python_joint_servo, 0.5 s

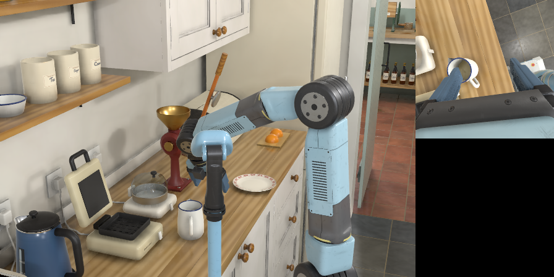R joints -44 -1 31 119 -33 62 -81, 385 413 1130, 49 -7 -87, -15 -99 0, 94. Camera -1125 -167 1855, 88 34 -33, 36 -93 -1
arm.servo_j([-0.761, -0.017, 0.540, 2.083, -0.575, 1.081, -1.416])
arm.gripper.move(0.094)

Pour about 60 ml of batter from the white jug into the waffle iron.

arm.servo_j([-0.813, 0.011, 0.596, 2.213, -0.795, 0.753, -1.557])
